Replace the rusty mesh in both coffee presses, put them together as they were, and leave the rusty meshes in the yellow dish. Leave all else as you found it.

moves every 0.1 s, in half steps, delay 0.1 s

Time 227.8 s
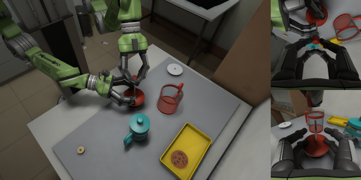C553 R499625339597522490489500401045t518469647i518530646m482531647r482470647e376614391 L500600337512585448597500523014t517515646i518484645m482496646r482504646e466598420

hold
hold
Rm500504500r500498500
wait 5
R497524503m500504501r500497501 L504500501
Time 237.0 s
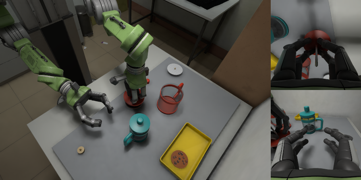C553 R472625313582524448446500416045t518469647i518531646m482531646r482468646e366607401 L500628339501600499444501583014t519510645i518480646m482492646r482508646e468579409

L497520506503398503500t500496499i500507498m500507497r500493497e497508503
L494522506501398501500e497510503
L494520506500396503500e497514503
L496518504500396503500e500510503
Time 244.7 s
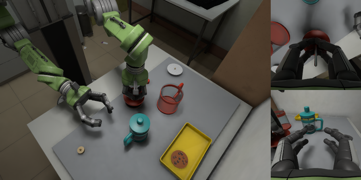C553 R472625313582524448446500416045t518469647i518531646m482531646r482468646e366608401 L499628340501600500401501489000t519502644i518493645m482496645r482505645e468580409

Re500500500 L499508504499408501500e499500504
Re500504500 L499494501500454500500r500456465e500492500
L499488501
L499488501500496500500t499470479m500544464r500456464
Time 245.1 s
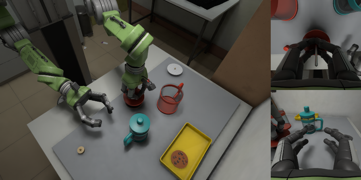C553 R472625313582524448446501416045t518469647i518531646m482531646r482468646e366608401 L499627340500600500426500433000t519502644i518493645m482496645r482505645e468579409

hold
Lm500544463
hold
hold
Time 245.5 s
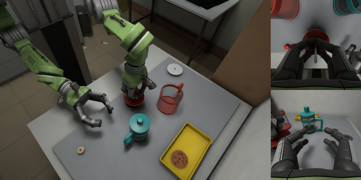C553 R472625313582524448446501416045t518469647i518531646m482531646r482468646e366608401 L499626340500600500427500432000t518502645i518493645m482496646r482505646e468578409

L500500503500548500500
L500500503500598500500t500473481i500540470m500541467r500459468
Re501498499 L500500503500614500500t500479486i500533478m500534476r500466476e503528494
L500500503500614500500t500485491i500525486m500526484r500474484
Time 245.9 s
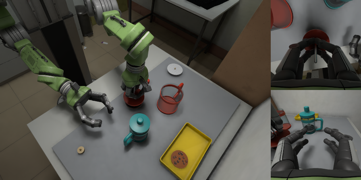C553 R472625313582524448446501416045t518469647i518531646m482531646r482468646e366608401 L499626340500600500407500462000t518502645i518493645m482496646r482505646e468579409

L499500501500614500500t500492494i500515492m500517490r500483490
L499498501500614500500t500499498i500505497m500507496r500493496
L499500504500616500500t500501500i500500499m500502499r500498499e503508497
L500500503500616500500i500499500m500502498e503502500
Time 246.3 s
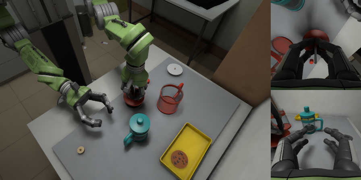C553 R472625313582524448446501416045t518469647i518531646m482531646r482468646e366608401 L499626340500600500411500546000t518504645i518493645m482495646r482506646e469584407

L500500503500614500500r500498498e501500499
L500500503500614500500t500499499i500501500e501498499
L500498503500616500500t500488492i500518490m500519488r500481488e500498500
L499500501500616500500t500476483i500534476m500534474r500466474e501500499
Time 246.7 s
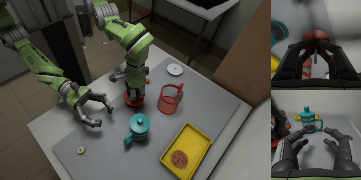C553 R472625313582524448446501416045t518469647i518531646m482531646r482468646e366608401 L499626340500600500479500598000t518505645i518491645m482494645r482507645e469585407

L499500501500614500500t500474481i500537471m500537469r500463469e501500499
L499498501500614500500t500509503i500492503m500491503r500509503
L500498503500616500500t500508503i500494504m500493504r500508504e501504499
L500500503500616500500t500508502m500492503r500508503e500498500
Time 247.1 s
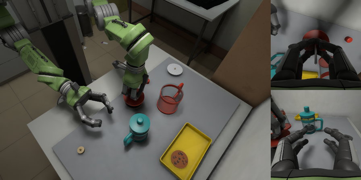C553 R472625313582524448446501416045t518469647i518531646m482531646r482468646e366608401 L499626340500600500561500579000t518503643i518493644m482495644r482506643e469585407

L499500504500614500500t500504501i500498501m500496501r500504501e500498500
Re501502499 L499500504500614500500i500502500m500500501r500500501e500498500
L499498501499616499500i500503500m500501500r500499500e501500499
L499498501499616499500t500504501i500503500m500502500r500503500e501504499
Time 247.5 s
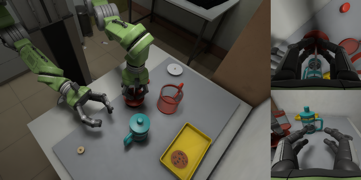C553 R472625313582524448446501416045t518469647i518531646m482531646r482468646e366607401 L499627340500600500600500504007t518511646i518488647m482488647r482513647e469585407

L500498503500614500500i500504500m500504500e503502497
L500498503500614500500i500504500r500502500e503498497
L500500503500616500500m500504500r500501500e501500499
L499500501499616499500t500494497i500509495m500508495r500491496
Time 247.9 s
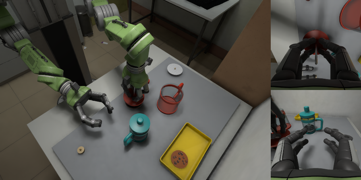C553 R472625313582524448446501416045t518469647i518531646m482531646r482468646e366608401 L499627340500600500558500419006t518515647i518493647m482492647r482515647e469585407

L499498501499616499500t500480491i500526483m500526484r500473486
L499500504500606500500t500470482i500538469m500537470r500460472
L499512504500566500500m500534472r500464474
L500522503500516500500t500481488i500527480m500526481r500472482
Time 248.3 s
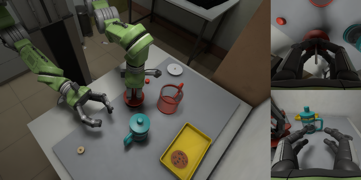C553 R472625313582524448446501416045t518469647i518531646m482531646r482468646e366608401 L499627340500600500488500401000t518509644i518499643m482498643r482508643e469588407

L500516503500454500500t500488493i500518488m500518489r500481490
L500514506501406501500t500479487i500531476m500530477r500469479
L501514504501386501500t500474483i500536469m500535470r500463472
L501514504501382501500m500536470
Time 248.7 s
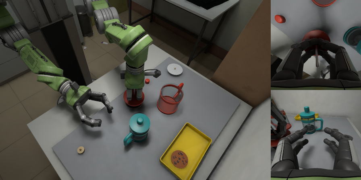C553 R472625313582524448446501416045t518469647i518531646m482531646r482468646e366608401 L499628340500600499512499401000t518509643i518499643m482498643r482508643e469588407

L500514506501382501500i500536470r500463473
L500512506501382501500t500474484m500536471
L500512506503382503500
L500514506503382503500
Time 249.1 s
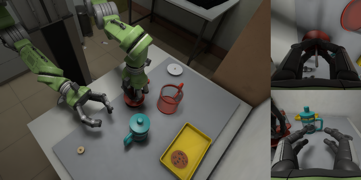C553 R472625313582524448446501416045t518469647i518531646m482531646r482468646e366608401 L499628339501600499589499455000t518508643i518499643m482499642r482508643e468582409

L500514506501382501500t500473484i500537470r500462473e500494503
L499514504501382501500e500504503
L499514504500382503500e501508501
L499514504500382503500m500537471e501508501
